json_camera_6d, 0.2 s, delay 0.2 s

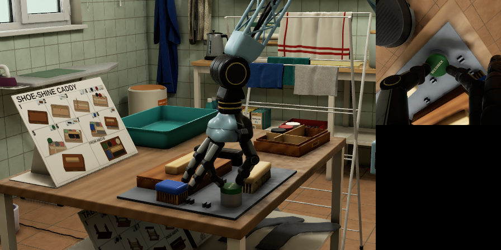R 109 138 1515, 2 97 22, -97 7 -23, 30, tips 0 -27 175, 30 110 169, 0 26 178, -30 109 169. Base. Camera 1408, -2 -98 -22
{"arm": {"position": [0.109, 0.138, 1.515], "rotation": [0.245, 0.211, -0.946, -0.969, 0.071, -0.235], "gripper": 0.030, "thumb": [0.000, -0.027, 0.175], "index": [0.030, 0.110, 0.169], "middle": [0.000, 0.026, 0.178], "ring": [-0.030, 0.109, 0.169]}, "base": [0.000, 0.000, 0.000]}

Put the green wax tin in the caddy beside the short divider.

{"arm": {"position": [0.111, 0.089, 1.514], "rotation": [0.245, 0.211, -0.946, -0.969, 0.072, -0.235], "gripper": 0.015, "thumb": [0.000, -0.016, 0.172], "index": [0.030, 0.105, 0.172], "middle": [0.000, 0.005, 0.171], "ring": [-0.030, 0.097, 0.175]}, "base": [0.000, 0.000, 0.000]}
